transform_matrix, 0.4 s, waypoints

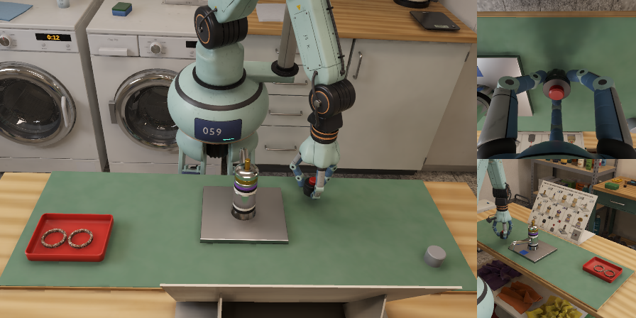R 379 235 60, 0 -1 -100, 50 86 -1, 38, tips 0 -26 146, 24 13 146, -24 14 146. Base. Camera 1176 -7 764, -79 5 -62, 3 100 5
matrix: -0.865 0.502 -0.003 0.379 0.502 0.865 -0.008 0.235 -0.001 -0.009 -1.000 0.060; gripper: 0.038; thumb: 0.000 -0.026 0.146; index: 0.024 0.013 0.146; middle: -0.024 0.014 0.146
base: 0.000 0.000 0.000

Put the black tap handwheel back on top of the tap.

matrix: -0.865 0.502 -0.005 0.393 0.502 0.865 -0.009 0.190 0.000 -0.010 -1.000 0.137; gripper: 0.023; thumb: 0.000 -0.012 0.141; index: 0.007 0.005 0.139; middle: -0.007 0.003 0.138
